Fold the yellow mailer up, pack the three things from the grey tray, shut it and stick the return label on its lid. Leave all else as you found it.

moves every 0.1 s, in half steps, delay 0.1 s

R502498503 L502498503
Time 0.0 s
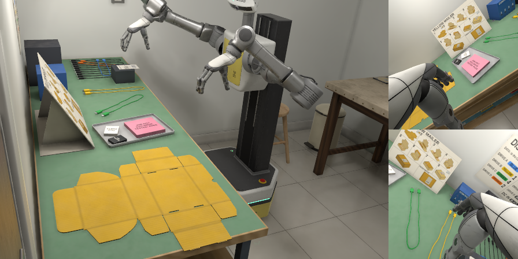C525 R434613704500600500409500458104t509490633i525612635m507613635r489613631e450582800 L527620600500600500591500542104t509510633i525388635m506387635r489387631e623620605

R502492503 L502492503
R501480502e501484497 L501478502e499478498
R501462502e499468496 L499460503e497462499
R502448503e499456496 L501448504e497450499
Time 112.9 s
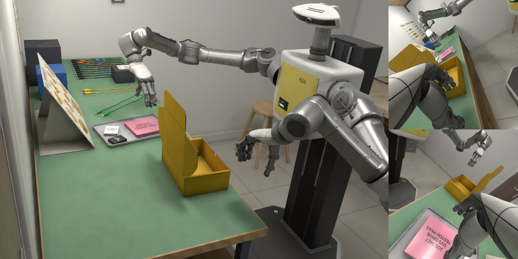C525 R459639605501600498558498418104t509489633i525613635m506613635r489613631e502608683 L558635484494600506563509423069t512491634i525406636m507406635r489406631e649630444

R502582492500498500500t499492496i500511495m500508496r500508496
R501604494t499489494i500512494m500510494r500508495
R502600499t499488495i500509494m500511493r500507495
R504562502t499489495i500512491m500510493r500507494
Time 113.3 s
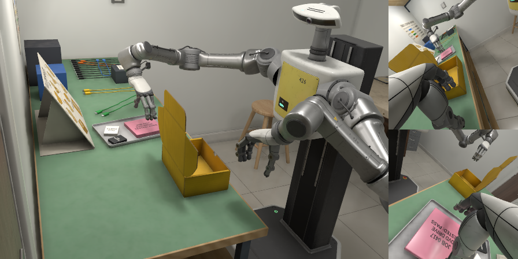C525 R459656604501600499559498419104t508481628i525619632m506622630r489621627e502616682 L558635484494600506563509423069t512491634i525406636m507406635r489406631e649630444

R504522502i500510492r500508494
R501498502i500507494r500507495
hold
R502502499
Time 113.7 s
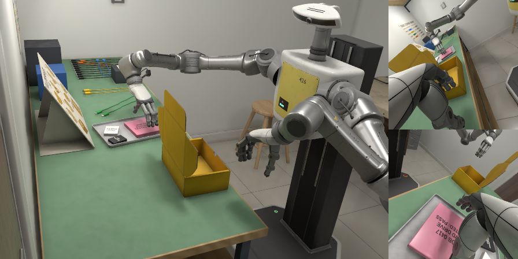C525 R459661604501600498559498419104t507473625i525630624m506630624r489630620e503620682 L558635484494600506563509423069t512491634i525406636m507406635r489406631e649630444

R507522495
R511540492500502500500
R510540493e502516496
R506530498
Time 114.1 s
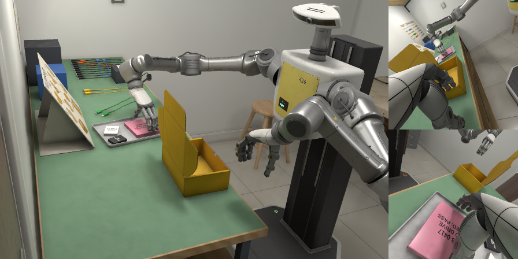C525 R460667602501600499558498419104t507474626i525630623m506630624r489631620e504622682 L558635484494600506563509423069t512491634i525406636m507406635r489406631e649630444

R501520502
R501514502
R501506502t500497498
R503502501t500497498
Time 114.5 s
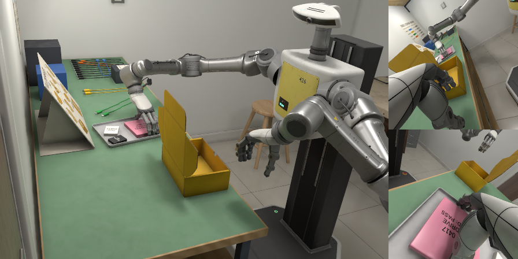C525 R461671602501600499558498418104t507474626i525630623m506630624r489631620e504624682 L558635484494600506563509423069t512491634i525406636m507406635r489406631e649629445

Rt500496498
hold
Rt500497498i500499501m500498501r500499501
Ri500496504m500494504r500495504
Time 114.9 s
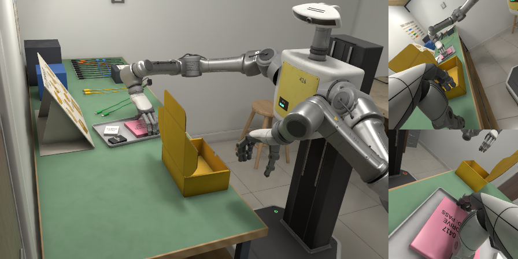C525 R461671602501600499558499419104t506471624i525630623m506630624r489631620e504624682 L558635484494600506563509423069t512491634i525406636m507406635r489406631e649629445

Rt500499500i500492506m500491506r500492506
Ri500489507m500490507r500489507
Rt500498499i500489507m500487508r500489507
Ri500497502m500485507r500489506
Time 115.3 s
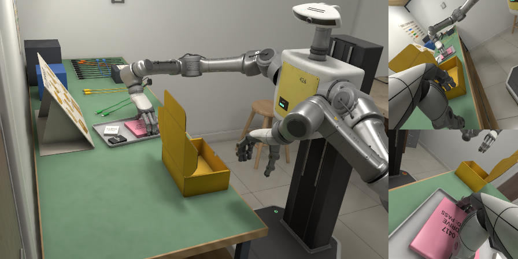C525 R461670602501600498558498419104t507473626i525623629m506626629r489621626e504624682 L558635484494600506563509423069t512491634i525406636m507406635r489406631e649629445

Ri500500499m500483505r500501499
Rm500482503
Rm500482503
Rm500485503
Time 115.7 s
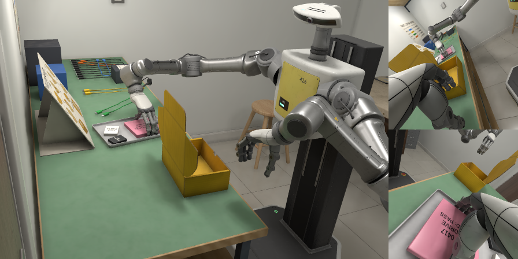C525 R461670602502600496558496419104t506470624i525622629m506619633r489620627e504624682 L558635484494600506563509423069t512491634i525406636m507406635r489406631e649629445

Rt500501501m500499500r500501500
Rt499512506i500493503m500496501r500499500
Rt499524509i499486504m500491501r500497501
Rt498531509i499481505m500485502r500496501
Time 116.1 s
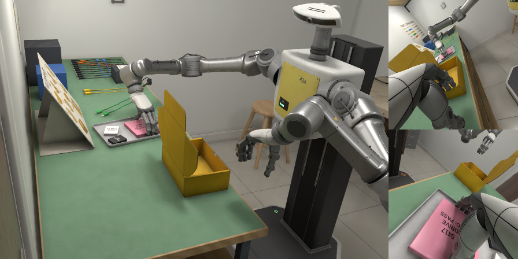C525 R461670602501600497558496418104t507474626i525621630m507620632r489621627e504624682 L558635484494600506563509423069t512491634i525406636m507406635r489406631e649630445

Rt498529509m500483503
Rt498528508r500497501
Rt497527508
Rt497527508
Rt497527508
Rt497527508
Rt497526508r500497501
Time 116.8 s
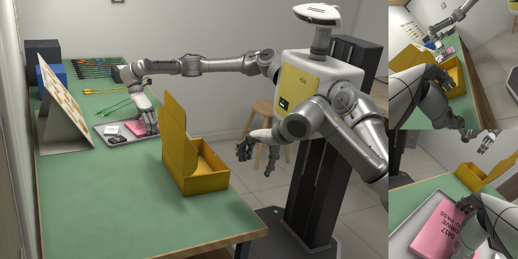C525 R461670602502600497558496418104t507476627i525619630m507619632r489619627e504624682 L558635484494600506563509423069t512491634i525406636m507406635r489406631e649629445

Rt497526508
Rt496526508
Rt496526508
Rt496526508
Rt496526508
Rt496526508
Rt496526507
Rt496525507m500483502
Rt495525507
Rt495524507
R501506504t495524507
R501498504t495524507
R501484504t495524507m500483503
R499450503t495524507
R503416501t495526508i499486504m499486502
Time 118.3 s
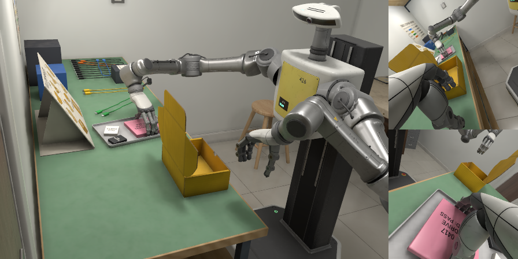C525 R461669602502600497558497418104t507474626i525618631m507617633r489618627e504624682 L558635484494600506563509423069t512491634i525406636m507406635r489406631e649630445

R513402494t495526508
R525410487500502500500t494526508
R545436474500506500500t494526508
R565462460502508499500t494526508i500486503e501484509
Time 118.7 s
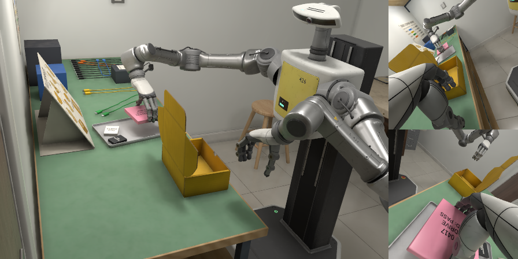C525 R463652601501600498557498418104t507474626i525617631m506617633r489618628e503616683 L558635484494600506563509423069t512491634i525406636m507406635r489406631e649629445

R576484452500508500500t494526508
R581498449499508498500t494526508
R583504447499510498500t494526508i499487503m500487502
R579504445499510498500t494526508
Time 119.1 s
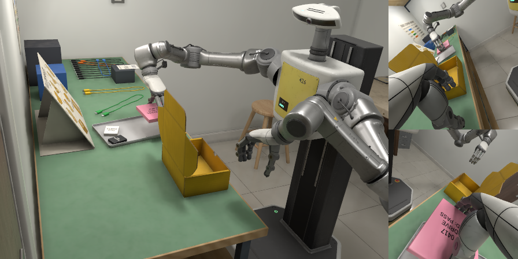C525 R477647591500600499553499415104t507474626i525617631m507616633r489618628e504614685 L558635484494600506563509423069t512491634i525406636m507406635r489406631e648630444

R573504437497508499500t494526508
R566502430497506499500t494526508
R557500424t494526508
R551498419499504498500t494526508
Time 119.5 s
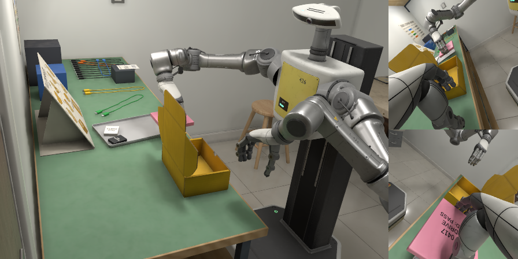C525 R492648578501600499547499412104t507474626i525617631m507616634r489618628e502617681 L558635484494600506563508423069t512491634i525406636m507406635r489406631e648630444

R547498416497504499500t494526508
R544496416498504501500t494526508r501498501
R541496415498504501500t494526508e482504422
R540496414498504501500t494526508
